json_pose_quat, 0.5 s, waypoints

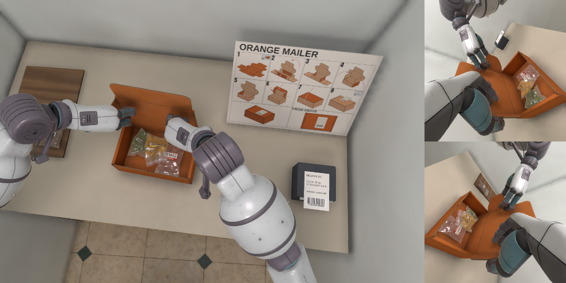R 817 -94 1090, 48 -16 -87, 31 95 -1, 43, tips 23 26 153, 30 90 155, 6 90 155. L 835 136 1090, 50 6 -87, -12 99 0, 43, tips 23 -27 153, 30 -90 155, 6 -90 154. Base. Camera 533 -183 1895, 31 4 -95, 12 -99 0
{"right": {"position": [0.817, -0.094, 1.090], "rotation": [0.256, 0.148, 0.954, -0.043], "gripper": 0.043, "thumb": [0.023, 0.026, 0.153], "index": [0.030, 0.090, 0.155], "middle": [0.006, 0.090, 0.155]}, "left": {"position": [0.835, 0.136, 1.090], "rotation": [0.259, -0.058, 0.964, 0.018], "gripper": 0.043, "thumb": [0.023, -0.027, 0.153], "index": [0.030, -0.090, 0.155], "middle": [0.006, -0.090, 0.154]}, "base": [0.000, 0.000, 0.000]}

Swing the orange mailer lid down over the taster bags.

{"right": {"position": [0.809, -0.125, 1.092], "rotation": [0.269, -0.096, 0.957, -0.052], "thumb": [0.022, 0.026, 0.153], "middle": [0.005, 0.090, 0.155]}, "left": {"position": [0.834, 0.168, 1.093], "rotation": [0.276, 0.188, 0.942, 0.026], "thumb": [0.022, -0.026, 0.153], "index": [0.030, -0.091, 0.155], "middle": [0.005, -0.089, 0.155]}}
